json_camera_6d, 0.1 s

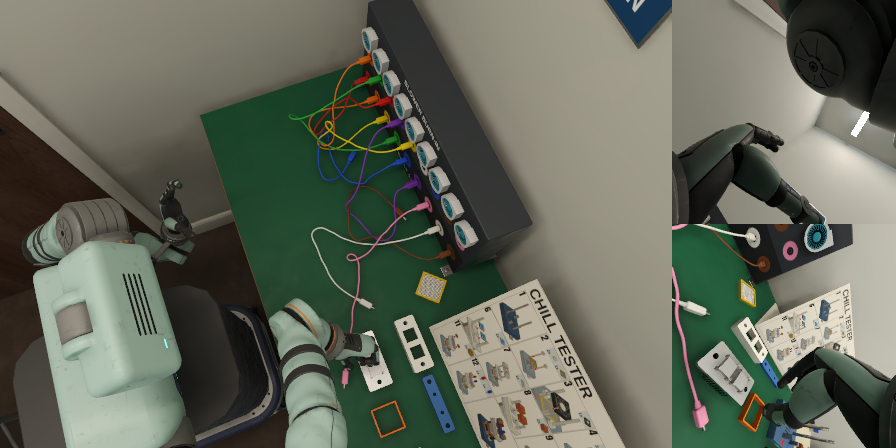R 48 266 906, 10 71 70, 99 -16 2, 14, tips 13 19 104, 13 56 105, 6 37 63. L -298 -24 928, 63 5 -78, 26 92 27, 81, tips 13 10 103, 18 -89 104, 3 -90 105. Base. Camera 1875, 0 -31 -95
{"right": {"position": [0.048, 0.266, 0.906], "rotation": [-0.129, -0.690, 0.712, 0.987, -0.162, 0.022], "gripper": 0.014, "thumb": [0.013, 0.019, 0.104], "index": [0.013, 0.056, 0.105], "middle": [0.006, 0.037, 0.063]}, "left": {"position": [-0.298, -0.024, 0.928], "rotation": [-0.732, 0.378, -0.567, 0.264, 0.924, 0.275], "gripper": 0.081, "thumb": [0.013, 0.010, 0.103], "index": [0.018, -0.089, 0.104], "middle": [0.003, -0.090, 0.105]}, "base": [0.000, 0.000, 0.000]}

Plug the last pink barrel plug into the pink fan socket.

{"right": {"position": [0.026, 0.295, 0.941], "rotation": [0.044, -0.720, 0.693, 0.999, 0.038, -0.024], "gripper": 0.000, "thumb": [0.014, 0.031, 0.101], "index": [0.014, 0.045, 0.101], "middle": [0.005, 0.037, 0.060]}, "left": {"position": [-0.298, -0.024, 0.928], "rotation": [-0.732, 0.377, -0.567, 0.264, 0.925, 0.274], "gripper": 0.081, "thumb": [0.013, 0.010, 0.103], "index": [0.018, -0.089, 0.104], "middle": [0.003, -0.090, 0.105]}, "base": [0.000, 0.000, 0.000]}
